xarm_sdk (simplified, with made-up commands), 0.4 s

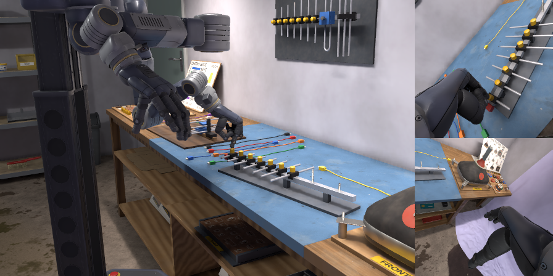R 291 -460 264, 0 0 -100, 94 -34 0, 96, tips 15 -12 123, 21 106 124, 4 106 125, -13 107 122, -28 104 102. L 416 60 92, 0 0 -100, -98 -20 0, 0, tips 21 -44 80, 17 -48 124, 6 -44 75, -10 -40 66, -22 -39 60. Base. Camera 464 -1270 452, -9 97 -24, 100 9 -4
right.set_servo_cartesian([291.1, -460.4, 263.7, -179.7, -0.1, 70.2])
right.set_gripper_position(850)
right.move_thumb(15.0, -12.0, 123.1)
right.move_index(21.1, 105.7, 124.2)
right.move_middle(4.0, 106.3, 125.3)
right.move_ring(-12.5, 106.7, 121.6)
right.move_little(-28.1, 104.4, 102.2)
left.set_servo_cartesian([416.4, 59.6, 91.8, 179.9, -0.2, -78.2])
left.set_gripper_position(0)
left.move_thumb(21.3, -44.0, 80.2)
left.move_index(17.2, -47.6, 124.5)
left.move_middle(5.8, -43.9, 74.7)
left.move_ring(-10.2, -40.3, 66.4)
left.move_little(-22.3, -39.0, 60.1)
base.move(0.0, 0.0, 0.0)

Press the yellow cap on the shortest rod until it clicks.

right.set_servo_cartesian([290.9, -460.5, 263.6, -179.8, -0.1, 70.2])
left.set_servo_cartesian([415.2, 60.8, 79.6, 179.8, -0.1, -78.2])
left.move_thumb(21.1, -44.3, 80.5)
left.move_index(17.1, -48.4, 124.9)
left.move_middle(5.8, -43.9, 74.6)
left.move_ring(-9.9, -39.9, 66.6)
left.move_little(-22.2, -39.1, 60.0)
